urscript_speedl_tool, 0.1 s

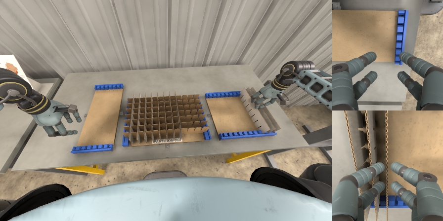R 503 504 369, 0 100 0, -100 0 -8, 9, tips 18 -12 131, 19 13 131, -19 13 131, -19 -12 131. L -375 412 192, 0 100 0, 9 0 -100, 34, tips 19 25 131, 19 -25 131, -19 -25 131, -19 25 131. Base. Head -4 57. Camera 593, 0 84 54, 100 0 0

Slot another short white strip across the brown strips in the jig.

speedl(in_tool([-0.001, -0.005, 0.045, 0.00, 0.00, 0.00]), a=5) # right
rq_move(248) # right
set_thumb([0.000, 0.057, -0.006]) # right
set_index([0.000, -0.049, -0.001]) # right
set_middle([0.000, -0.049, 0.000]) # right
set_ring([0.000, 0.065, 0.008]) # right
speedl(in_tool([0.000, 0.000, 0.000, 0.00, 0.00, 0.00]), a=5) # left
rq_move(177) # left
set_thumb([0.000, 0.000, 0.000]) # left
set_index([0.000, 0.000, 0.000]) # left
set_middle([0.000, 0.000, 0.000]) # left
set_ring([0.000, 0.000, 0.000]) # left
set_base([0.000, 0.000, 0.00])
set_head([0.00, 0.00])
